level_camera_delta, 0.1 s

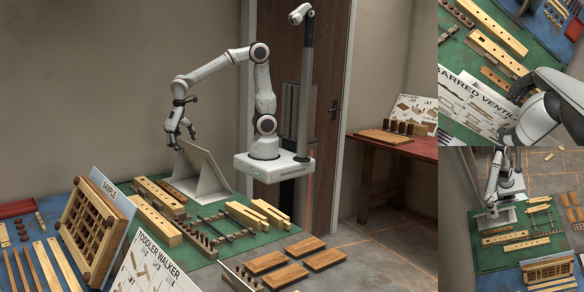R -167 577 1982, 41 87 29, -71 50 -50, 65, tips 21 23 177, 34 109 178, 9 110 178, -14 57 94, -30 55 84. Base. Camera 1595, 0 29 96, 100 0 0

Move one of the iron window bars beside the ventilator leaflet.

R502503501t500500500i500500500r500500500l500500499 B500500500
